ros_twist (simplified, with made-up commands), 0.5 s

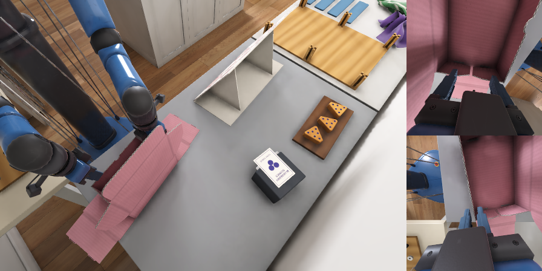R 428 -174 116, 3 17 -99, 100 5 4, 17. L 486 24 81, 0 0 -100, -100 -4 0, 76. Base. Camera 814 -146 748, -27 38 -89, 81 59 0

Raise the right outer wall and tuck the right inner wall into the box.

right_twist: {linear: {x: 0.102, y: -0.250, z: -0.032}, angular: {x: -0.25, y: 0.06, z: 0.00}}
right_gripper: {position: 0.017}
left_twist: {linear: {x: 0.000, y: 0.000, z: 0.000}, angular: {x: 0.00, y: 0.00, z: 0.00}}
left_gripper: {position: 0.076}
cmd_vel: {linear: {x: 0.000, y: 0.000}, angular: {z: 0.000}}
